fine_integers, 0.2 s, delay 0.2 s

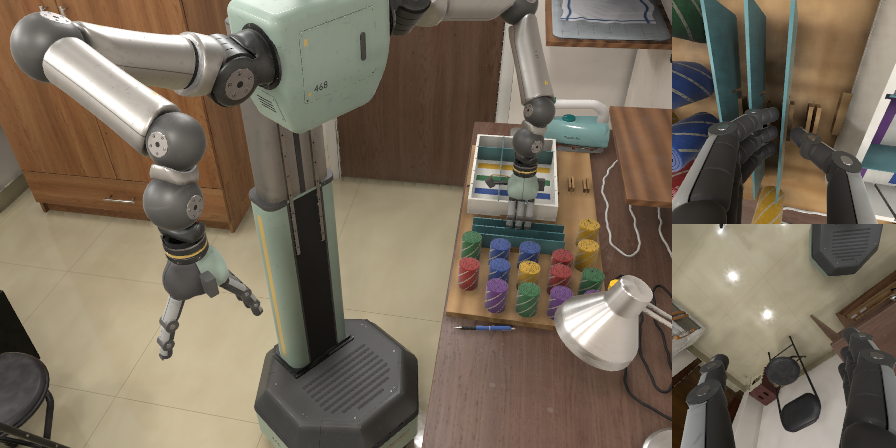R 420 -524 1187, 0 0 -100, 0 100 0, 126, tips 0 -75 145, 23 74 147, 0 74 147, -23 74 147. L 340 411 824, 8 -9 -99, -58 81 -12, 14, tips 0 17 145, 23 -15 147, 0 -15 147, -23 -15 147. Base. Camera 1081 -757 1880, -63 47 -61, 64 76 -7
42010,-52363,118710,1,-31393,-21,12610,0,-7531,14509,2303,7363,14674,0,7363,14674,-2303,7364,14674,33999,41091,82396,-9475,29451,-1755,1388,0,1670,14468,2303,-1451,14683,0,-1488,14669,-2303,-1457,14677,0,0,0

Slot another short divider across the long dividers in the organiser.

42001,-52350,118731,-3,-31401,-15,12610,0,-7528,14510,2303,7360,14675,0,7361,14675,-2303,7360,14675,34009,41121,82431,-9474,29450,-1752,84,0,1047,14470,2303,-476,14699,0,-668,14680,-2303,-538,14688,4,-9,-2
